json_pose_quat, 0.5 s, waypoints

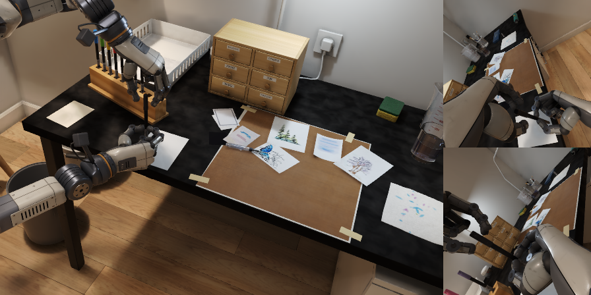R 362 317 110, -24 97 4, 97 24 0, 0, tips 18 36 106, 19 54 108, 7 45 62, -10 43 56, -22 42 51. L 360 312 195, 1 -1 -100, -97 -26 -1, 27, tips 15 -26 124, 24 -68 125, 6 -68 125, -10 -40 66, -21 -39 60. Camera 757 -354 712, -22 73 -64, 92 37 11
{"right": {"position": [0.362, 0.317, 0.110], "rotation": [0.569, -0.425, -0.546, -0.444], "gripper": 0.000, "thumb": [0.018, 0.036, 0.106], "index": [0.019, 0.054, 0.108], "middle": [0.007, 0.045, 0.062], "ring": [-0.010, 0.043, 0.056], "little": [-0.022, 0.042, 0.051]}, "left": {"position": [0.360, 0.312, 0.195], "rotation": [0.002, 0.792, -0.610, 0.007], "gripper": 0.027, "thumb": [0.015, -0.026, 0.124], "index": [0.024, -0.068, 0.125], "middle": [0.006, -0.068, 0.125], "ring": [-0.010, -0.040, 0.066], "little": [-0.021, -0.039, 0.060]}}

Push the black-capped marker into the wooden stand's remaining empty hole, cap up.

{"right": {"rotation": [0.571, -0.428, -0.544, -0.442], "thumb": [0.018, 0.040, 0.104], "index": [0.019, 0.049, 0.106], "ring": [-0.010, 0.043, 0.055], "little": [-0.021, 0.042, 0.051]}, "left": {"position": [0.360, 0.311, 0.195], "rotation": [-0.001, 0.792, -0.610, 0.001], "gripper": 0.013, "thumb": [0.015, -0.033, 0.124], "index": [0.024, -0.060, 0.125], "middle": [0.006, -0.058, 0.126], "little": [-0.021, -0.039, 0.059]}}
